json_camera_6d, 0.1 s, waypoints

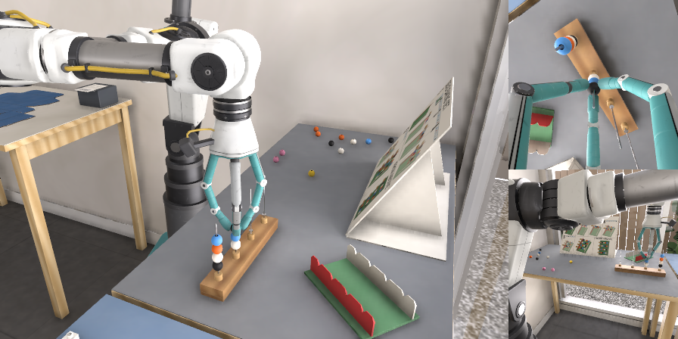R -33 100 711, 0 91 42, -9 -42 90, 13, tips 0 -13 198, 12 7 199, -11 6 199. Base. Camera 1283, 0 -91 -43
{"arm": {"position": [-0.033, 0.100, 0.711], "rotation": [-0.996, 0.043, -0.083, -0.093, -0.419, 0.903], "gripper": 0.013, "thumb": [0.000, -0.013, 0.198], "index": [0.012, 0.007, 0.199], "middle": [-0.011, 0.006, 0.199]}, "base": [0.000, 0.000, 0.000]}

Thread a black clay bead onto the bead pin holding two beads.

{"arm": {"position": [-0.033, 0.069, 0.696], "rotation": [-0.996, 0.038, -0.078, -0.087, -0.424, 0.901], "gripper": 0.018, "thumb": [0.000, -0.015, 0.199], "index": [0.013, 0.008, 0.200], "middle": [-0.013, 0.008, 0.199]}, "base": [0.000, 0.000, 0.000]}
